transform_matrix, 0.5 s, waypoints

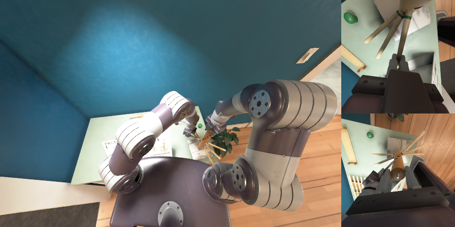R 323 -204 325, 1 0 -100, -83 -56 -1, 37. L 368 -92 165, -1 0 -100, -93 37 1, 11. Base. Camera 13 4 933, 57 4 -82, 8 -100 0
right matrix: 0.559 -0.829 0.009 0.323 -0.829 -0.559 -0.001 -0.204 0.006 -0.007 -1.000 0.325; gripper: 0.037
left matrix: -0.370 -0.929 -0.007 0.368 -0.929 0.370 -0.002 -0.092 0.005 0.006 -1.000 0.165; gripper: 0.011
base: 0.000 0.000 0.000

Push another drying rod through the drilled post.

right matrix: 0.355 -0.935 0.006 0.323 -0.935 -0.355 -0.006 -0.203 0.008 -0.004 -1.000 0.325; gripper: 0.027
left matrix: -0.558 -0.830 -0.003 0.392 -0.830 0.558 -0.006 -0.104 0.007 0.000 -1.000 0.165; gripper: 0.000
base: 0.001 0.000 0.000
